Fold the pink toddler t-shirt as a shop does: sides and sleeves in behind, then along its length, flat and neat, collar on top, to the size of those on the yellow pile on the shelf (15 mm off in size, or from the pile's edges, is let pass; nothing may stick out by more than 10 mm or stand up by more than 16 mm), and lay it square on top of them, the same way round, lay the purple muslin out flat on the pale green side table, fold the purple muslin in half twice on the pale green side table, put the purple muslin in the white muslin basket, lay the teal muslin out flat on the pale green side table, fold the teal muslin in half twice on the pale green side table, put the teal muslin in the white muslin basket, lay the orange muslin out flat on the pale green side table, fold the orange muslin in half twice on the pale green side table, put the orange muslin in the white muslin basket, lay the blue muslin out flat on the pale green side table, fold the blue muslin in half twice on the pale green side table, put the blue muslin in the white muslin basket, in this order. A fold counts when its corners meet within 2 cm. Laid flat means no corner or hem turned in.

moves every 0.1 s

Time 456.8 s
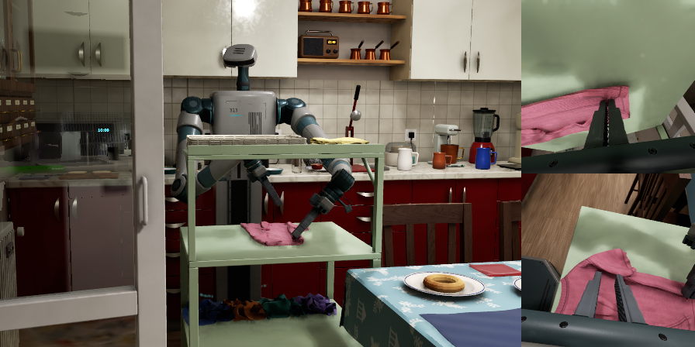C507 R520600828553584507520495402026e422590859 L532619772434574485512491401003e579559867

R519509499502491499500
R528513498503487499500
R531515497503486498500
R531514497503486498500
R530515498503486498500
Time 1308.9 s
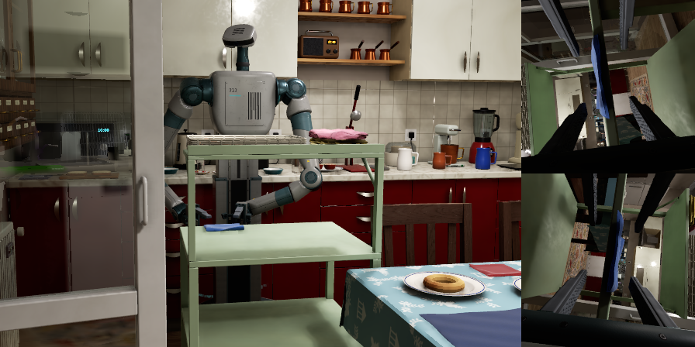C507 R448627845554507416502400493080e365575953 L475627849489507401499600507080e559586919

R501496501 L500497501498500500500
hold
hold
hold
R500498502501500500492 L501498502501500500492
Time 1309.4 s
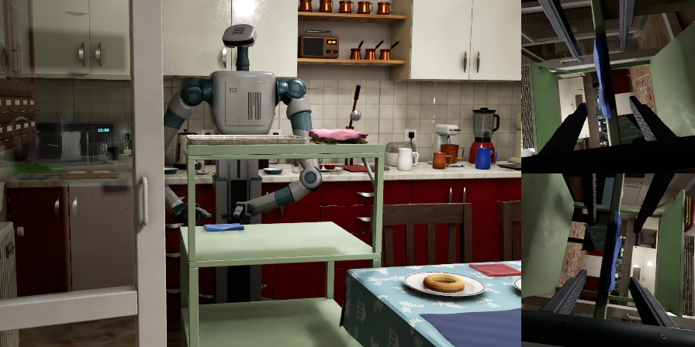C507 R448627845554505416501400495080e364575953 L475627849489505401499600505080e559586919

R500497502502500500500 L501497503
R500495502502500500492 L501495504
R500494502 L501494504501500500492
R500493502500500501492 L500493503
R501493503 L500493502500500500492
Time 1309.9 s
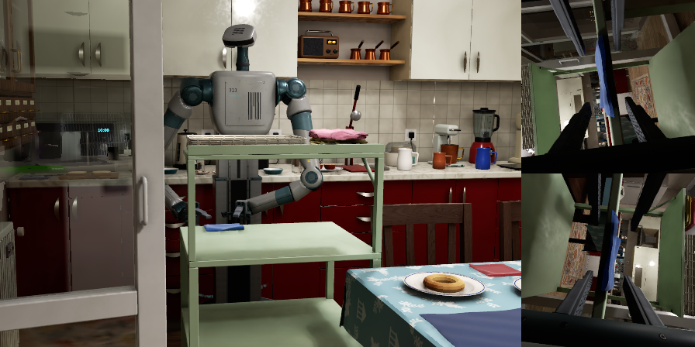C507 R448625845554507416501400493057e364574954 L475625850489507401499600507064e560586919

R501493502500500500492 L500493502
R501493502500500500500 L501493502500500500492
R500493501500500500492 L501493501
R500494501 L501494500500500500492
R501495500500500500494 L501495499
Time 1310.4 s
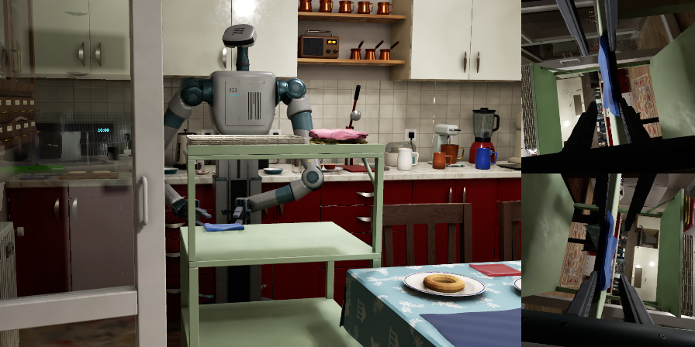C507 R448623845554507416502400493041e363573956 L475623850489507401499600507040e561586919

R501496499 L501496499499500500492
hold
L501498500
hold
hold
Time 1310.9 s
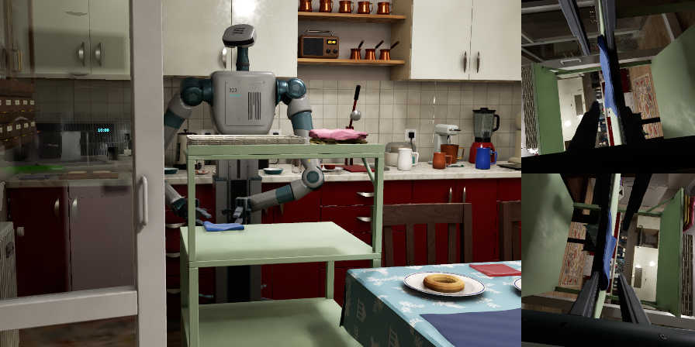C507 R448622845554507416502400493035e363573956 L475622850489506401499600507032e561586919

R501500501499500500492 L501500501500500501492
R501502501 L501502501
R501503501 L501503501500500501492
R500504500 L500504501
R500502500500500500492 L500502501500500500493e498499497
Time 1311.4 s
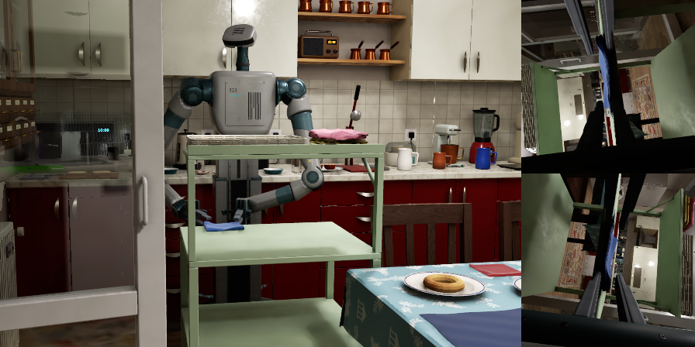C507 R448623845554506416501400493019e363574955 L475623850489506401498600507008e561586919

R500501501
R501500501500500500492 L501500501500500500497
hold
R501499501500500500496 L501500501500500500497
hold
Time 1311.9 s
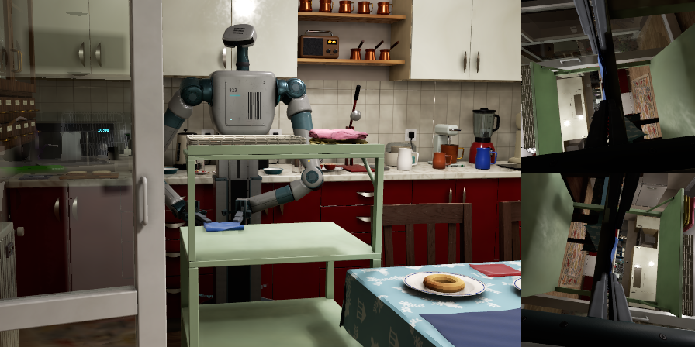C507 R448624845554506416501400493004e364574954 L475624850489506401498600507003e560586918

R500499502500500500497
hold
hold
R501499501
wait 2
R500489502501500501500 L500489504502500500500
R500480502504500501500 L500479505504500501500
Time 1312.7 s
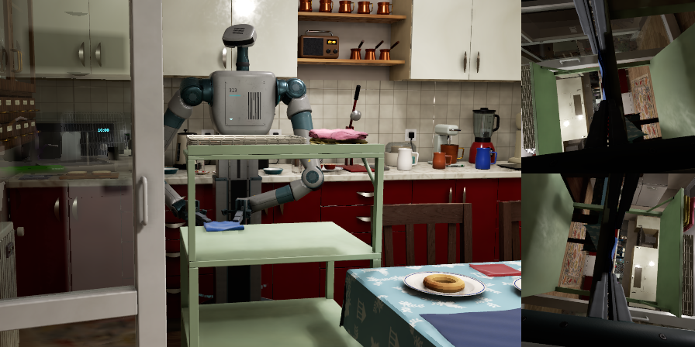C507 R448622845554507416502400493003e363573955 L475622850489508401498600508003e561586918

R502470495507500502500 L502469498507500501500
R506466486508500502500 L504465487508500502500e517490485
R508463478509500502500 L506463478509500502500e517487479
R508463474510500502500 L507463474510500502500e516485476
R507462474510500502500 L508463473510500502500e515485476
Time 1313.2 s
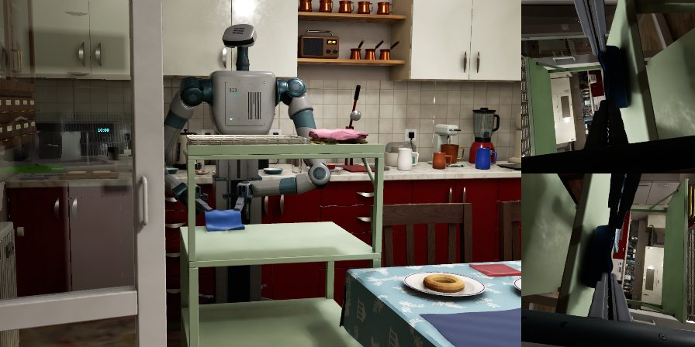C507 R450609838554519418504402480003e370575964 L477609844489520403496598520003e567582913

R507462474510501502500 L508463474510500503500e514484475
R507462475510501502500 L508463474510500503500
R507463474510501503500 L508462473510500503500
R508461473510500503500 L508460472509500502500
R508460472509500502500 L509458471508500502500
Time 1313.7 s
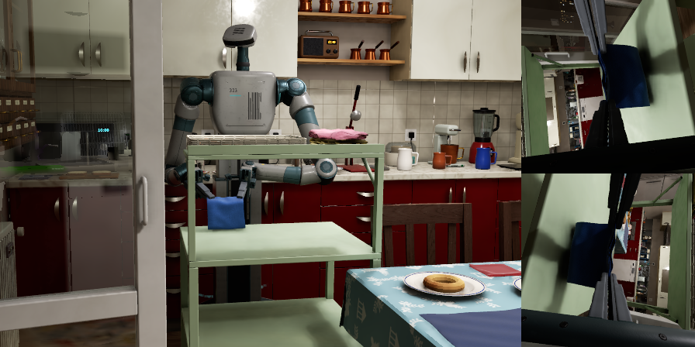C507 R453594827553532421507406467003e392585962 L480594832488533406493594534003e572575903

R509458471508500502500 L510457471507500501500e509476468
R510457471507501501500 L511456471507500501500
R511456471507501502500 L511456471507500501500
R511456471507500502500 L512456471507500502500
R511456471507500502500 L511456471507500502500
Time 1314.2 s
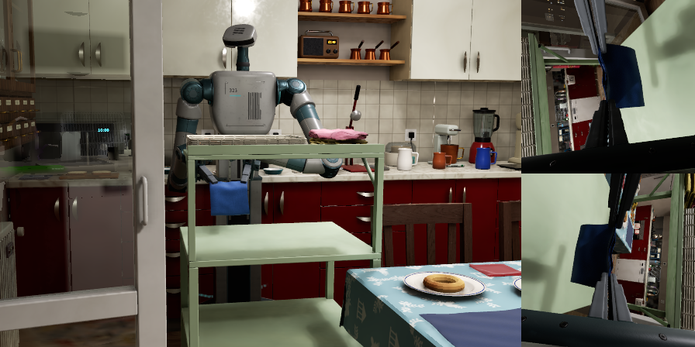C507 R457577814552541425509410457003e403592939 L484577820487542410491590543003e575565890

R511456471507500502500 L512456471507500502500e507468469
R511457471507500501500 L511456471507500501500e506466468
R512456471507500501500 L511456471507500501500e506465469
R511456471507500501500 L511456471507500501500e505465471
R511455472507500502500 L511456472506500502500e505465473
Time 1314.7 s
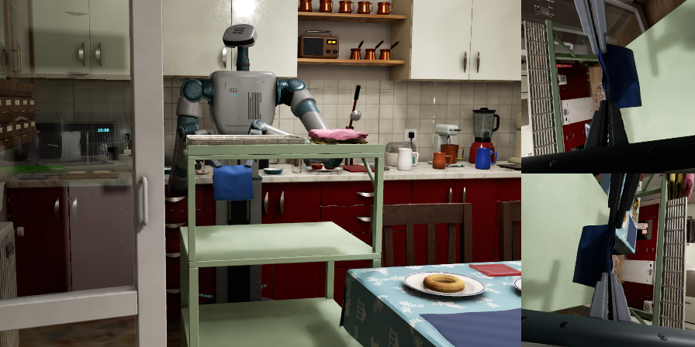C507 R461560802551549429510415449003e409591907 L489560808486551415489585552003e578552878

R511453479 L511453478505500501500e505466476
R511450486503499501500 L511450486e505467478
R511447493e499471437 L511446493
R511445496501500500500e484465436 L511445496
R511445496501500500500e473458435 L511446496
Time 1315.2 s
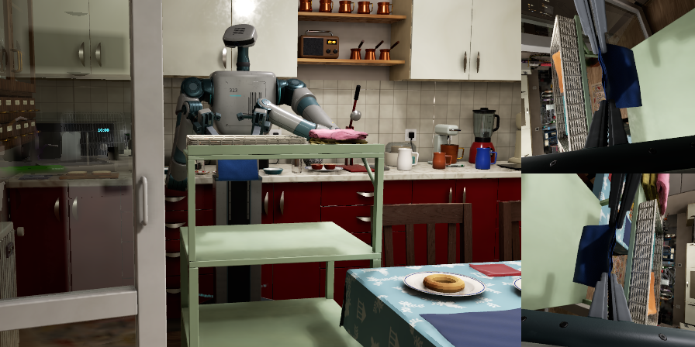C507 R466540797550552431511417445003e411581879 L493540802486554417489583555003e579539869

R511446496e471453436 L511446496
R511446496e472448439 L511447495501500500500
R512447496e474444442 L511446496
R512446496501499500500e476440445 L511446496
R511446496e478437449 L511446496
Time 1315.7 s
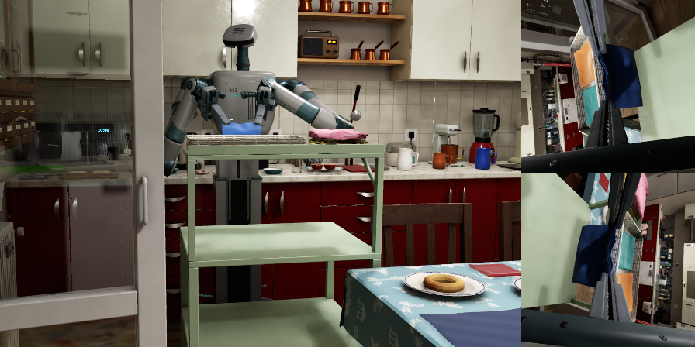C507 R471518794550553432511418445003e401560854 L498518800486554417489582556003e580525862

R511446497e479434454 L512446496
R512447495e481434459 L512447494
R515452487499499500500e482436466 L516451486499500500500
R519457477497499499500e486445474 L520457477497500500500
R522462469496500499500e497457479 L524462469495500500500
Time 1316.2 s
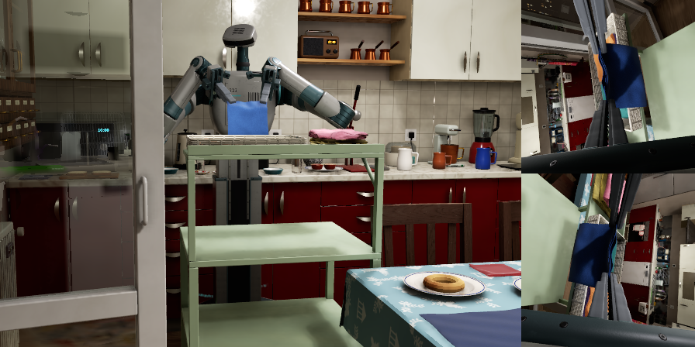C507 R476499789550553431512417445003e393534837 L503499794486553417489583555003e582511858

R524464465495500498500 L525464465494500499500
R525465464494500498500 L525465464494500499500
R525467464494500498500 L525466463495500499500
R525477459495500499500 L524478459495500500500
R524490453496500499500 L523490454
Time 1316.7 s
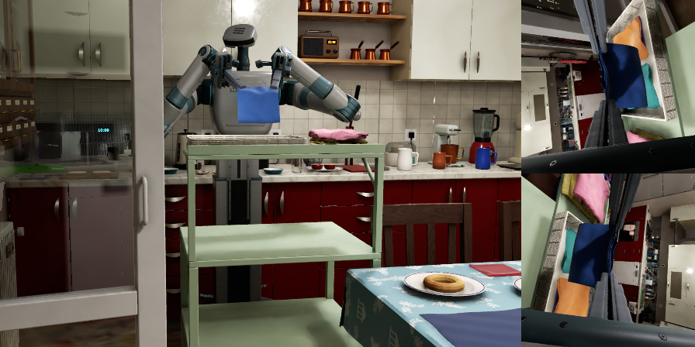C507 R486487773551547428510414450003e399522831 L513487778486548413490586550003e587503859

R523500448e524499495 L523501449497500500500
R523505445497500499500 L524505446497500500500
R523507445497500499500 L524507445497500499500
R522507448496500500500 L522507449
R515505464497500500500 L516504464
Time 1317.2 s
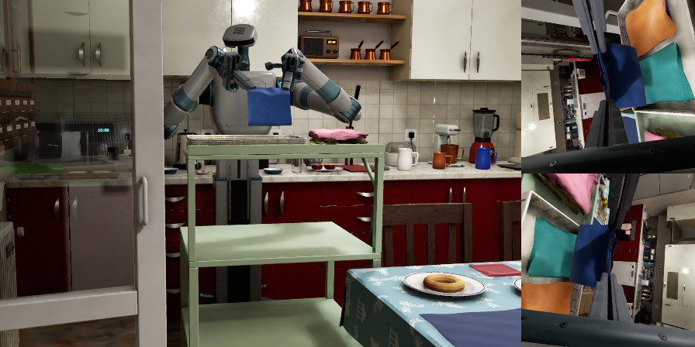C507 R495489751551545427510412453003e407520829 L522489756486546412491588547003e588504860

R508502481 L508501481498499500500
L503500495
hold
hold
hold
